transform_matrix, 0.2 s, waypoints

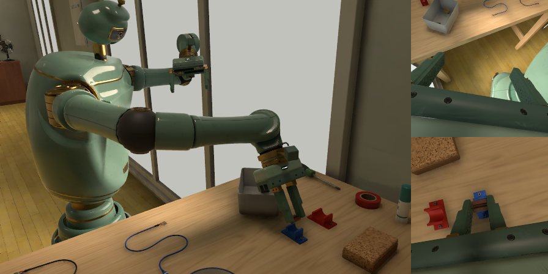R 674 -419 57, 29 -43 -85, -83 -56 0, 25. L 404 59 271, 5 -75 -65, -100 0 -7, 110. Camera 515 -1054 468, -5 94 -33, 100 4 -4
right matrix: 0.481 -0.826 0.295 0.674 -0.703 -0.564 -0.433 -0.419 0.524 0.001 -0.852 0.057; gripper: 0.025
left matrix: -0.054 -0.997 0.052 0.404 -0.656 -0.004 -0.754 0.059 0.753 -0.074 -0.654 0.271; gripper: 0.110

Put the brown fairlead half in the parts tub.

right matrix: 0.413 -0.878 0.244 0.667 -0.750 -0.479 -0.456 -0.395 0.517 0.005 -0.856 0.089; gripper: 0.019
left matrix: -0.054 -0.997 0.052 0.404 -0.656 -0.004 -0.755 0.060 0.753 -0.074 -0.654 0.272
